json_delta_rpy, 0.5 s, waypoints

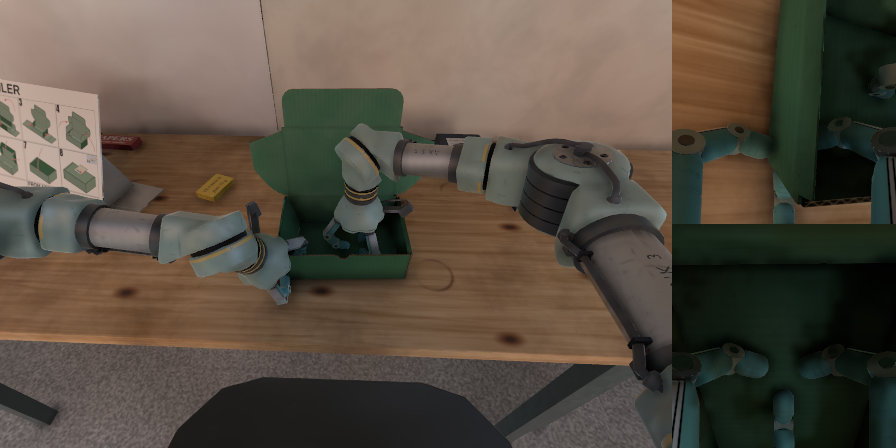R 559 -26 0, 1 1 -100, -88 47 -1, 29, tips 0 -23 131, 19 11 130, -20 11 130. L 486 115 16, 48 -19 -86, 54 -71 46, 28, tips 0 28 133, 16 -10 128, -17 -10 129. Base. Head 2 45. Camera 106 4 521, 71 2 -70, 3 -100 0

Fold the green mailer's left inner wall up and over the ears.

{"right": {"position": {"x": -6.2, "y": -4.4, "z": -19.1}, "rotation": {"roll": -0.6, "pitch": 0.9, "yaw": 0.5}, "grip": 0.24, "thumb": {"thumb_x": 0.0, "thumb_y": -2.3, "thumb_z": 1.5}, "index": {"index_x": 2.1, "index_y": 1.9, "index_z": 1.5}, "middle": {"middle_x": -1.8, "middle_y": 1.0, "middle_z": 1.4}}, "left": {"position": {"x": -0.7, "y": 2.5, "z": -1.1}, "rotation": {"roll": -0.2, "pitch": 0.0, "yaw": 0.5}, "grip": 0.08, "thumb": {"thumb_x": 0.0, "thumb_y": -11.4, "thumb_z": -5.9}, "index": {"index_x": -12.3, "index_y": 8.3, "index_z": -9.0}, "middle": {"middle_x": 7.8, "middle_y": 3.3, "middle_z": -2.9}}, "base": {"forward": 0.1, "left": -0.1, "turn_left": 0.0}, "head": {"pan": -0.1, "tilt": 0.0}}
